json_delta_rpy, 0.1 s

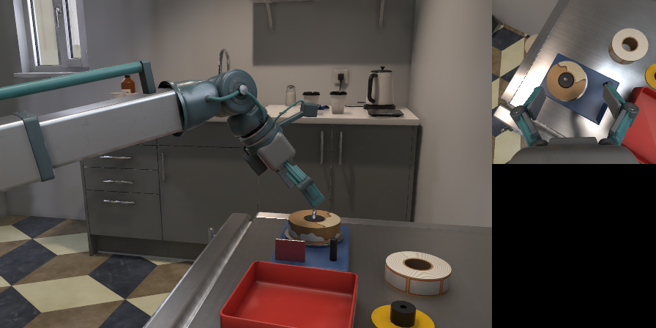R 682 665 114, 52 33 -79, 50 -87 -3, 96. Camera 759 -88 346, -23 94 -23, 97 24 -1

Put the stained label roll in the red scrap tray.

{"arm": {"position": {"x": -0.8, "y": 1.3, "z": -8.0}, "rotation": {"roll": 0.9, "pitch": -2.6, "yaw": 1.1}}}
